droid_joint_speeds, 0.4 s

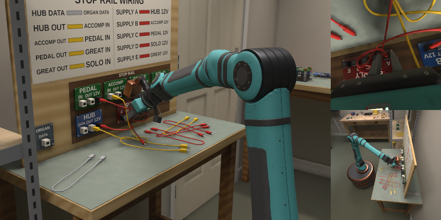R joints 34 8 101 43 32 -57, 777 -391 940, 76 -8 -65, 11 99 0, 25. Base. Camera -80 788 1374, 49 -83 -27, -86 -51 1

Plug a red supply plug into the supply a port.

[0.06, -0.13, 0.05, -0.05, 0.10, 0.04, 0.77, -0.001, 0.000, -0.001]
